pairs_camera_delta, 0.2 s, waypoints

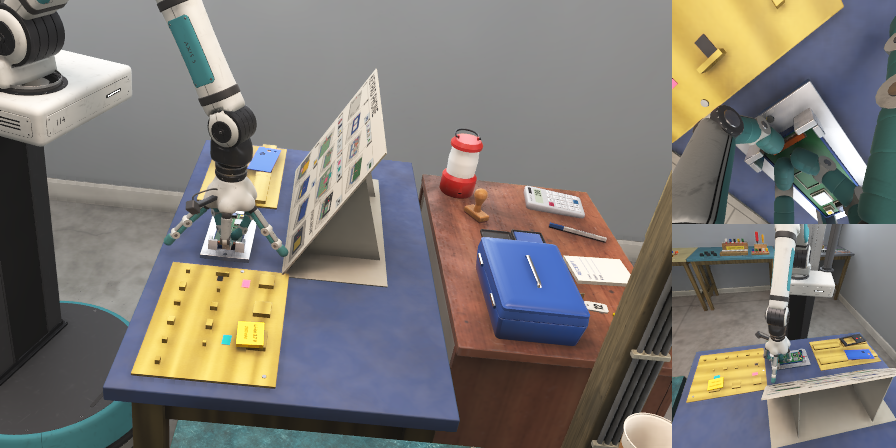R -213 36 1404, -10 86 50, 2 -51 86, 13, tips 0 -14 132, 112 -36 129, 8 12 133, -9 12 132, -111 -36 131. Base. Camera 786, 12 -85 -51

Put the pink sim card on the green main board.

position x=+3 y=-13 z=-12 rotation rx=-0.5 ry=-0.1 rz=+0.0 grip=+1 thumb thumb_x=+0 thumb_y=+0 thumb_z=+0 index index_x=-1 index_y=+0 index_z=+0 middle middle_x=+1 middle_y=+0 middle_z=+0 ring ring_x=+0 ring_y=+0 ring_z=+0 little little_x=-2 little_y=-1 little_z=-2 | base forward=+0 left=+0 turn_left=+0.0
